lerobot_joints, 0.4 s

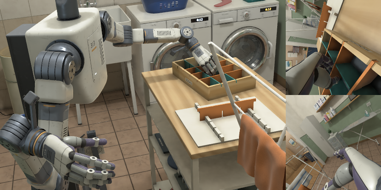R joints -5 16 88 137 72 -87 54, 291 -527 349, 89 36 -27, 38 -92 4, 96, tips 15 -12 123, 21 106 124, 4 106 125, -13 107 122, -28 104 102. L joints 0 64 4 66 105 -60 -116, 495 617 55, 47 24 -85, -39 92 5, 17, tips 15 -31 124, 21 -63 125, 3 -63 125, -13 -63 122, -28 -66 109. Torso joints 790. Base. Camera 536 -1231 851, -19 88 -44, 98 17 -8
{"right_j1.pos": -5.2, "right_j2.pos": 16.0, "right_j3.pos": 88.3, "right_j4.pos": 136.7, "right_j5.pos": 72.1, "right_j6.pos": -87.2, "right_j7.pos": 54.2, "right_grip.pos": 100, "right_thumb_x.pos": 14.9, "right_thumb_y.pos": -12.0, "right_thumb_z.pos": 123.1, "right_index_x.pos": 21.1, "right_index_y.pos": 105.6, "right_index_z.pos": 124.2, "right_middle_x.pos": 3.9, "right_middle_y.pos": 106.3, "right_middle_z.pos": 125.3, "right_ring_x.pos": -12.5, "right_ring_y.pos": 106.7, "right_ring_z.pos": 121.6, "right_little_x.pos": -28.1, "right_little_y.pos": 104.4, "right_little_z.pos": 102.2, "left_j1.pos": 0.2, "left_j2.pos": 63.6, "left_j3.pos": 3.9, "left_j4.pos": 66.3, "left_j5.pos": 105.3, "left_j6.pos": -59.9, "left_j7.pos": -115.6, "left_grip.pos": 18, "left_thumb_x.pos": 14.8, "left_thumb_y.pos": -30.8, "left_thumb_z.pos": 124.5, "left_index_x.pos": 21.4, "left_index_y.pos": -62.9, "left_index_z.pos": 125.3, "left_middle_x.pos": 3.5, "left_middle_y.pos": -63.0, "left_middle_z.pos": 125.4, "left_ring_x.pos": -12.9, "left_ring_y.pos": -63.1, "left_ring_z.pos": 121.6, "left_little_x.pos": -27.9, "left_little_y.pos": -65.5, "left_little_z.pos": 109.4, "t1.pos": 790.0, "forward.pos": 0.0, "left.pos": 0.0, "turn_left.pos": 0.0}

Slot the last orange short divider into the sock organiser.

{"right_j1.pos": -5.2, "right_j2.pos": 16.0, "right_j3.pos": 88.3, "right_j4.pos": 136.7, "right_j5.pos": 72.0, "right_j6.pos": -87.2, "right_j7.pos": 54.2, "right_grip.pos": 100, "right_thumb_x.pos": 14.9, "right_thumb_y.pos": -12.0, "right_thumb_z.pos": 123.1, "right_index_x.pos": 21.1, "right_index_y.pos": 105.6, "right_index_z.pos": 124.3, "right_middle_x.pos": 3.9, "right_middle_y.pos": 106.3, "right_middle_z.pos": 125.3, "right_ring_x.pos": -12.6, "right_ring_y.pos": 106.7, "right_ring_z.pos": 121.6, "right_little_x.pos": -28.1, "right_little_y.pos": 104.3, "right_little_z.pos": 102.2, "left_j1.pos": -4.1, "left_j2.pos": 69.3, "left_j3.pos": 7.4, "left_j4.pos": 72.7, "left_j5.pos": 107.6, "left_j6.pos": -60.1, "left_j7.pos": -108.9, "left_grip.pos": 18, "left_thumb_x.pos": 14.8, "left_thumb_y.pos": -30.1, "left_thumb_z.pos": 124.5, "left_index_x.pos": 21.4, "left_index_y.pos": -63.7, "left_index_z.pos": 125.4, "left_middle_x.pos": 3.5, "left_middle_y.pos": -63.1, "left_middle_z.pos": 125.3, "left_ring_x.pos": -12.9, "left_ring_y.pos": -64.0, "left_ring_z.pos": 121.7, "left_little_x.pos": -27.7, "left_little_y.pos": -65.2, "left_little_z.pos": 109.3, "t1.pos": 789.9, "forward.pos": 0.0, "left.pos": 0.1, "turn_left.pos": 0.0}
